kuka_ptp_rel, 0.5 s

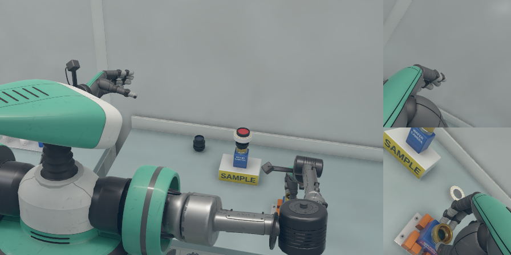R joints 50 100 -60 102 97 -37 -7, 450 -499 80, 0 -2 -100, 99 14 -1, 25, tips 14 27 124, 24 67 125, 5 67 125, -10 40 61, -21 39 55. L joints 35 -1 -19 135 14 -81 87, 482 -13 374, 38 -90 -20, -92 -38 -1, 96, tips 15 12 123, 21 -106 124, 4 -106 125, -13 -107 122, -28 -104 102. Torso joints 268. Base. Camera -754 -450 1126, 81 17 -57, 21 -98 1

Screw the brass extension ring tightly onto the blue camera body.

R: PTP_REL {A1 -2.09, A2 -1.25, A3 3.23, A4 8.89, A5 -34.49, A6 -13.31, A7 57.21}
R: GRIP(10.7)
R: SET_thumb({thumb_x -0.4, thumb_y -7.4, thumb_z 3.2})
R: SET_index({index_x 0.5, index_y 3.9, index_z 1.4})
R: SET_middle({middle_x 0.3, middle_y 4.7, middle_z 1.6})
R: SET_ring({ring_x 0.1, ring_y 1.1, ring_z -2.3})
R: SET_little({little_x -0.6, little_y 1.1, little_z -2.4})
L: PTP_REL {A1 -0.03, A2 0.02, A3 0.06, A4 0.08, A5 0.06, A6 -0.03, A7 -0.01}
